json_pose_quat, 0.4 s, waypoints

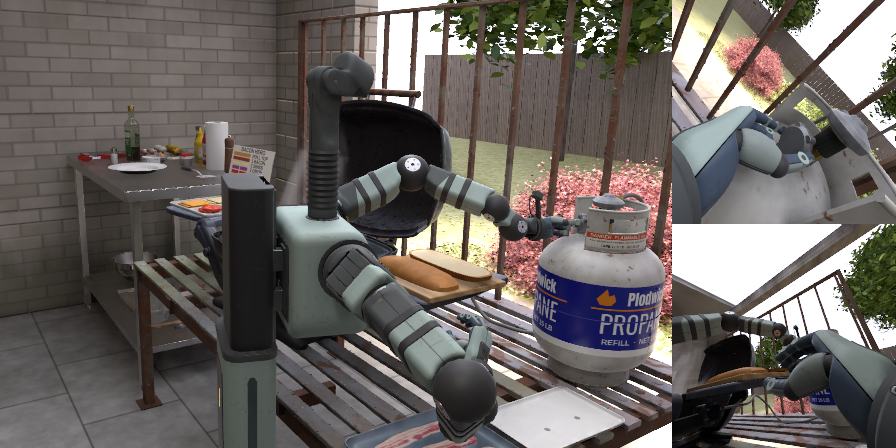R 316 -122 257, -11 99 0, 68 8 73, 26, tips 13 20 104, 17 59 105, 4 58 105, -11 59 102. L 770 115 399, 90 -43 0, -43 -88 20, 27, tips 24 -13 104, 11 -69 105, 5 -36 56, -8 -34 50. Base. Camera -268 -1243 772, 26 94 -24, 96 -27 2
{"right": {"position": [0.316, -0.122, 0.257], "rotation": [0.298, -0.226, -0.671, -0.641], "gripper": 0.026, "thumb": [0.013, 0.020, 0.104], "index": [0.017, 0.059, 0.105], "middle": [0.004, 0.058, 0.105], "ring": [-0.011, 0.059, 0.102]}, "left": {"position": [0.770, 0.115, 0.399], "rotation": [0.225, 0.700, -0.089, 0.672], "gripper": 0.027, "thumb": [0.024, -0.013, 0.104], "index": [0.011, -0.069, 0.105], "middle": [0.005, -0.036, 0.056], "ring": [-0.008, -0.034, 0.050]}, "base": [0.000, 0.000, 0.000]}

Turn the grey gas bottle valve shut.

{"right": {"position": [0.316, -0.122, 0.258], "gripper": 0.027, "thumb": [0.012, 0.020, 0.104], "middle": [0.004, 0.059, 0.105], "ring": [-0.011, 0.060, 0.102]}, "left": {"position": [0.771, 0.116, 0.402], "rotation": [-0.007, 0.632, -0.312, 0.709], "gripper": 0.013, "thumb": [0.012, -0.058, 0.084], "index": [0.019, -0.021, 0.083], "middle": [0.005, -0.037, 0.053], "ring": [-0.008, -0.035, 0.048]}}
